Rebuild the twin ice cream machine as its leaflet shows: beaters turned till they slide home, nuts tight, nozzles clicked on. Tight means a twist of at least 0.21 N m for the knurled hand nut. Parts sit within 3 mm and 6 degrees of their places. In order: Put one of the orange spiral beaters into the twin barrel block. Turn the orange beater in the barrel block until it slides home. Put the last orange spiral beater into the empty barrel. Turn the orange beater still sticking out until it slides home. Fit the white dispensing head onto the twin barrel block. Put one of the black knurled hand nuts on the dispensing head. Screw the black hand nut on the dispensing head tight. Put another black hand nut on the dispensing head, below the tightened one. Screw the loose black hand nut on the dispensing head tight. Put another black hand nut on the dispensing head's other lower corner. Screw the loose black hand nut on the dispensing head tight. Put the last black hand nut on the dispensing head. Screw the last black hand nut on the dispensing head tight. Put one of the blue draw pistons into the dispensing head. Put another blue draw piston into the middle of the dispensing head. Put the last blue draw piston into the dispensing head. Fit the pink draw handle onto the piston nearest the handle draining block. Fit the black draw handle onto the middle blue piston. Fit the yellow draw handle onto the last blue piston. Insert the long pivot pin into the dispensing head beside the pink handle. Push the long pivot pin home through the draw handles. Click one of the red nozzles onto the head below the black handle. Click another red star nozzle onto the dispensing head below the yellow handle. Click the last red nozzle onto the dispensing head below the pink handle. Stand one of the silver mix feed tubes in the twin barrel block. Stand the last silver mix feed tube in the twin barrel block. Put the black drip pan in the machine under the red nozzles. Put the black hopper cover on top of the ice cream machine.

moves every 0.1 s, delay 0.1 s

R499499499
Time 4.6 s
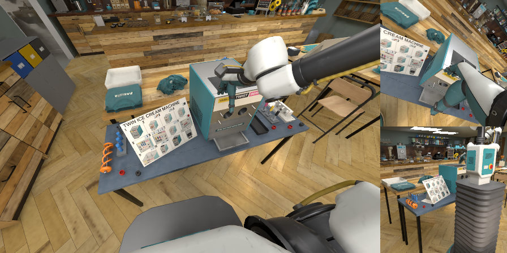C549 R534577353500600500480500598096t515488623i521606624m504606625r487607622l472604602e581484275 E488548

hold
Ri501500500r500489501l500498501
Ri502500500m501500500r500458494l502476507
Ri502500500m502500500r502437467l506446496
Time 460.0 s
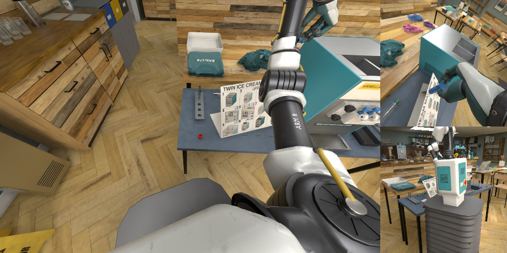C555 R608549395492597523599506511012t515533624i524559626m506561625r490543556l478541551e564555327 E480552

R499475499e499471497
R499478499e500474497
R499483499500500500500e501479496
R499491499e502488497
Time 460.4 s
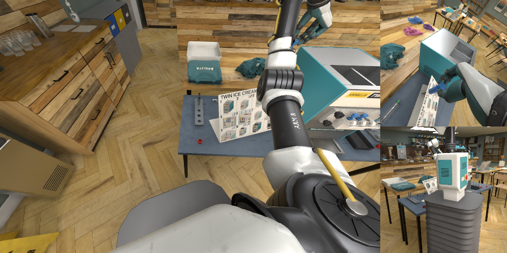C554 R607550398492597523599506511012t515533624i524559626m506561625r490543556l478541551e562555329 E480552

hold
R499500499
hold
hold
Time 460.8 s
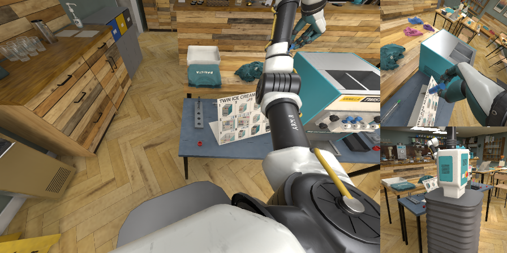C554 R606553399492597523599506511012t515533624i524559626m506561625r490543556l478541551e562557329 E480552

hold
B500499498
B499493492
B497485482
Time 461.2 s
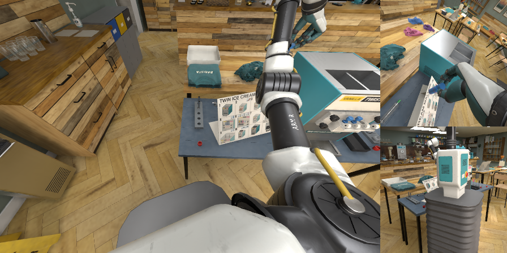C554 R606552399492597523599506511012t515533624i524559626m506561625r490543556l478541551e564557329 E480552

B495477471
B493471462
B491465456
Rt501514496 B490461451
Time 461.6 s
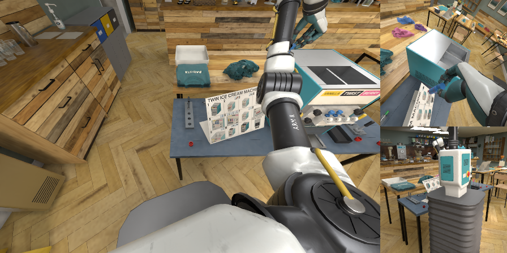C554 R608553399492597523599506511012t515533624i524559626m506561625r490543556l478541551e567557328 E480552

B489458447
B489458445
B490460448
B491462450
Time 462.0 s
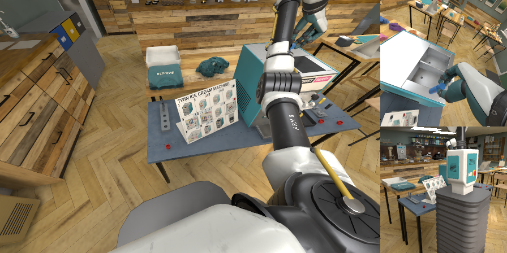C554 R607553399492597523599506511012t514533624i524559626m506561625r490543556l478541551e566557328 E480552

B492466456
B493471463
B495478472
B497486482
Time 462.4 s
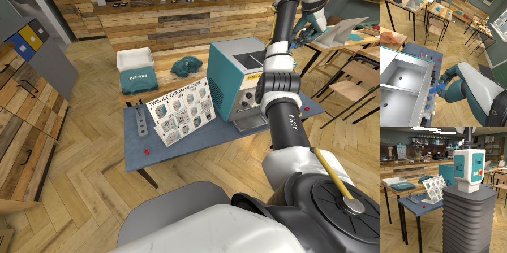C554 R606553399491597523599506511012t514533624i524559626m506561625r490543556l478541551e562557329 E480552

hold
hold
hold
hold
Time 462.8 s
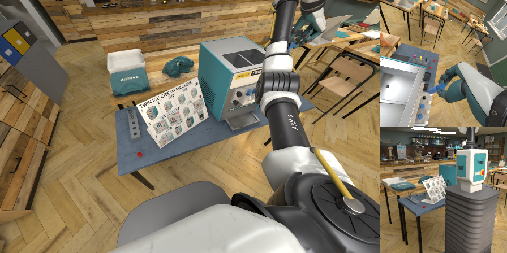C554 R605552399492597523599506511012t514533624i524559626m506561625r490543556l478541551e561557329 E480552

hold
hold
Rt503514496
hold
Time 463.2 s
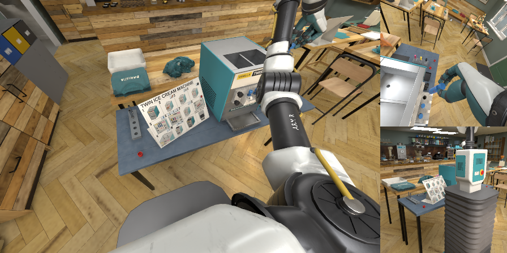C554 R607552399492597523599506511012t514533624i524559626m506561625r490543556l478541551e562557329 E480552

hold
hold
hold
R500510498
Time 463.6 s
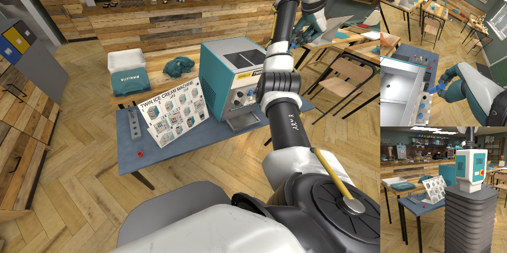C554 R606552399492597523599506511012t514533625i524559626m506561625r490543556l478541551e562557329 E480552

R499523499
R499539500
R498549501500499500500
R498556501
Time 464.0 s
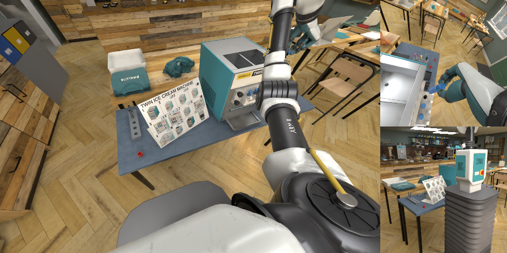C554 R606564400492597523599506511012t514533625i524559626m506561625r490543556l478541551e566569326 E480552

R498555501
R499545500
R498532499
R498516499
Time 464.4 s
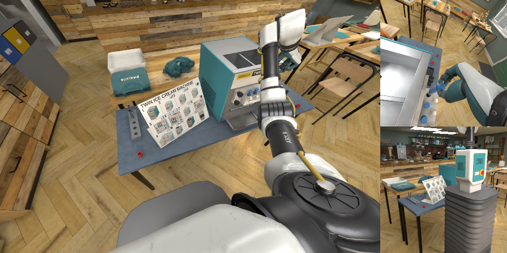C554 R606585401492597523599506512012t514533625i524559626m506561625r490543556l478541551e570581320 E480552

hold
hold
hold
hold
hold
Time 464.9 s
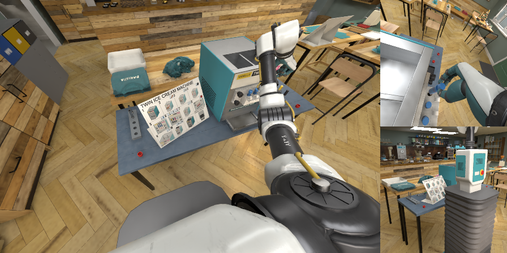C554 R605588401491597523599506512012t514533625i524559626m506561625r490543556l478541551e570582319 E480552

hold
R499501498
R499505498501500500500
R499511497502500500500
R499514497502500499500
R499512497502500499500
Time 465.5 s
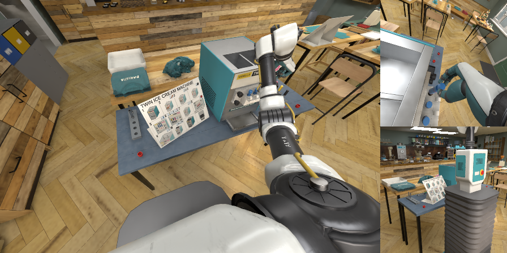C554 R605591401492597524599506512012t514533625i524559626m506561625r490543556l478541551e572586317 E480552

R498508498
R498504498501500500500
hold
Ri498490496
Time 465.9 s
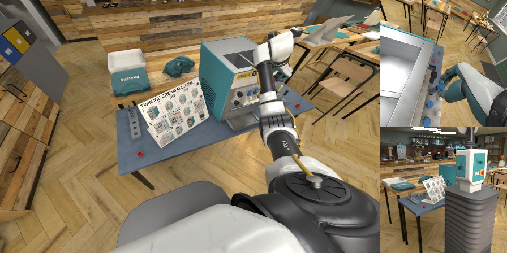C554 R605595400492596526599505512012t514533625i524559626m506561625r490543556l478541551e573588315 E480552

R500497499
hold
hold
hold
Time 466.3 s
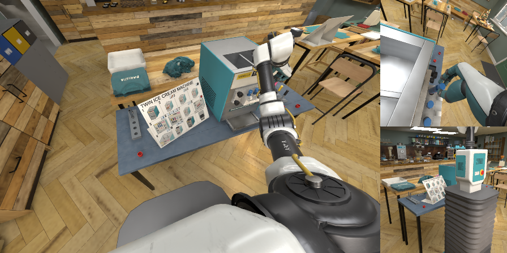C554 R605595400492596526599505512012t514532625i524559626m506561625r490543556l478541551e573588315 E480552

R499500498
R499501498
R499503498
R500502497
R501502495
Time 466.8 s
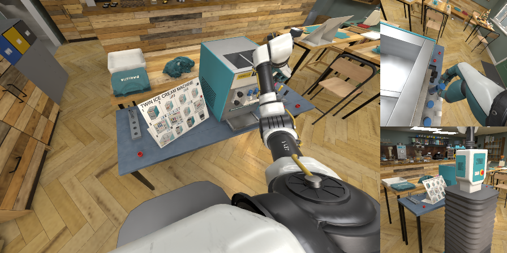C554 R605597400492596525599505512012t514532625i524559626m506561625r490543556l478541551e573589314 E480552

R501500495500500499500
R499500498497500499500
R498499501495500498500
R497499504494500498500
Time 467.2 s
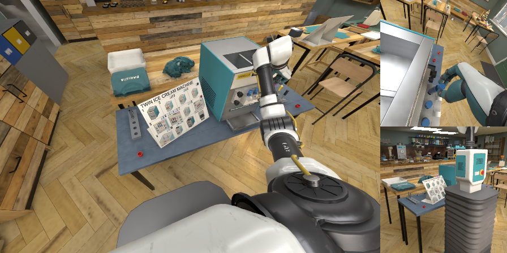C554 R605598400493597523599504512012t514532625i524559626m506561625r490543556l478541551e572588315 E480552

R497499505493500497500
R497499505493500497500
R497499504494500497500
R497500504494500497500
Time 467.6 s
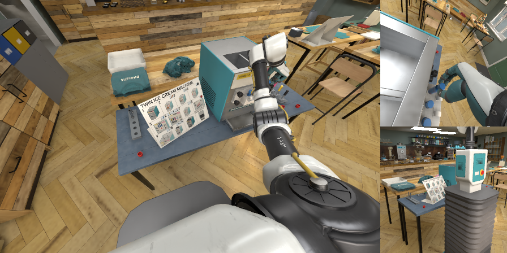C554 R605598402497599514599502511012t514532625i524559626m506561625r490543556l478541551e565584320 E480552

R497501504495500497500
R497501504495500497500
R497501503496500498500
R497501502496500498500
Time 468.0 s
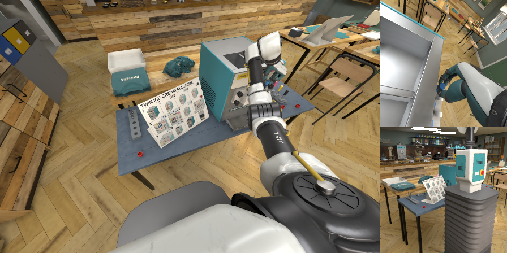C554 R604599403500600506599499511012t514532625i524559626m506561625r490543556l478541551e560580324 E480552

R498503500
R499504499
R500504498
R499503498
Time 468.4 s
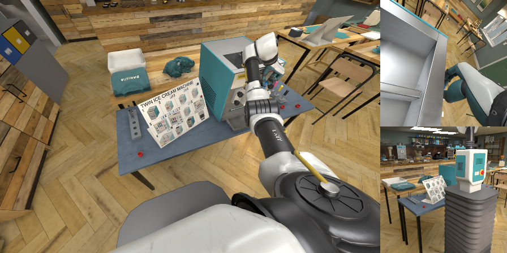C554 R604601404501600503599498511012t514532625i524559626m506561625r490543556l478541551e559579325 E480552

R499503498
R499504498
R499504498
R499504498
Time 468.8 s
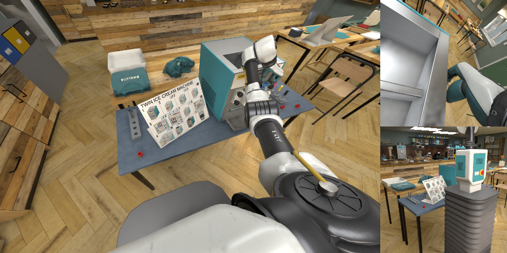C554 R604604404501600503599498511012t514532625i524559626m506561625r490543556l478541551e559580324 E480552

R499504499
R499504498
R499504498
R500503498
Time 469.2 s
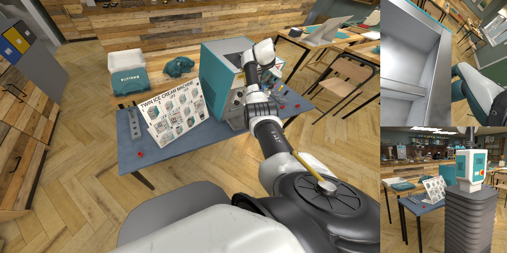C554 R604606404501600504599498511012t514532625i524559626m506561625r490543556l478541551e559582323 E480552

R500504498
R499504498
R499504498
R499503498
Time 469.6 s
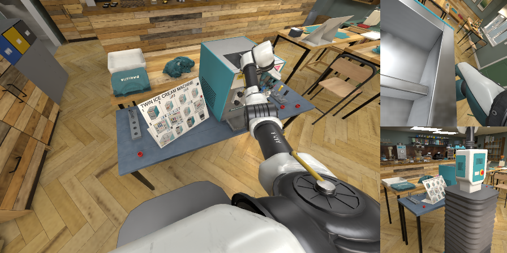C554 R604609404501600503599498511012t514532625i524559626m506561625r490543556l478541551e559583323 E480552

R499503498
R499502498
hold
hold
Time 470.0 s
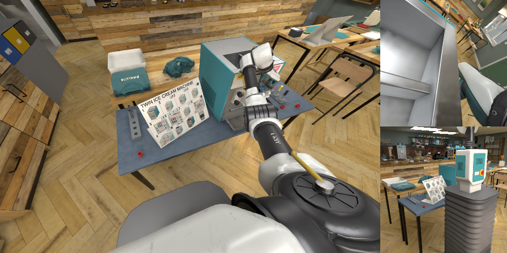C554 R604610404501600504599498511012t514532625i524559625m506561625r490543556l478541551e559583323 E480552

R500502499t501507498i499495498m500498499
Rt499500500i500500501m500500501
Rt500498500i500502500m500502500
R499501498t500496500i500504500m500505500
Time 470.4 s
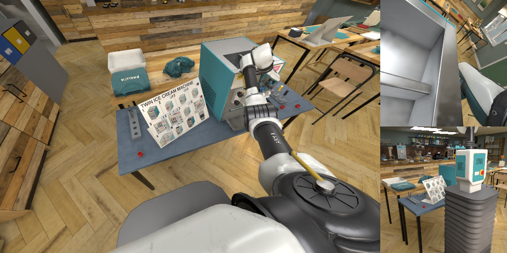C554 R604610405501600504599498511014t514531625i524560626m506561625r490543556l478541551e559583323 E480552

Rt501490500i500511500m500511500r500499502l500499501
R499495497t501490499i500512499m500510500r500500504l500499504
R499492497t501494499i500508499m500506500r500499503l500499503
R499488497t500498500i500503500r500498506l501499505
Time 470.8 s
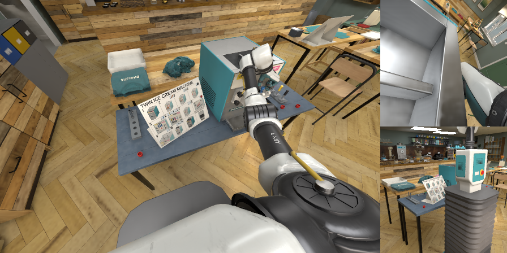C554 R604610404501600504599498511034t515522624i524571625m506572625r490542559l478540554e559583323 E480552

R499481498r500498505l501499504
R499476498r500499505l501499504
R499477498t500501500i500499500r500500502l500500502
R499484497r500500502
